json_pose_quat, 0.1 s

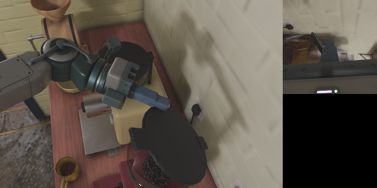R 560 -389 533, 9 -97 -24, 2 -24 97, 0. Camera 314 -438 933, 52 20 -83, 39 -92 2
{"arm": {"position": [0.560, -0.389, 0.533], "rotation": [0.615, 0.787, 0.034, 0.028], "gripper": 0.000}}

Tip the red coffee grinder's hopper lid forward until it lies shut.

{"arm": {"position": [0.539, -0.374, 0.507], "rotation": [0.576, 0.817, 0.031, 0.024]}}
